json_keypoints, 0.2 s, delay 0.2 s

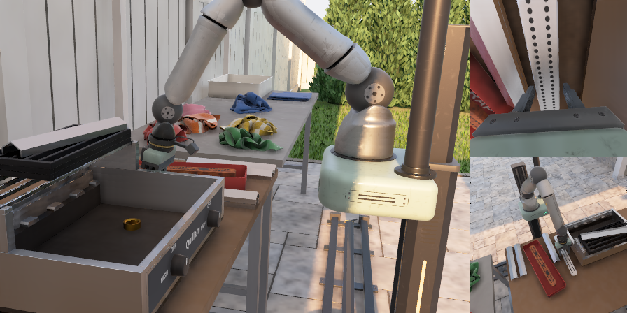R 569 101 15, 18 -1 -98, 3 100 0, 58. Camera 111 1259 441, 20 -95 -26, -98 -21 3
{"arm": {"points": [547.9, 101.9, 133.5, 568.1, 62.5, 15.4, 570.6, 140.1, 15.4]}}

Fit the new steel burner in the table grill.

{"arm": {"points": [548.2, 101.8, 131.4, 568.0, 62.3, 13.2, 570.5, 139.9, 13.2]}}
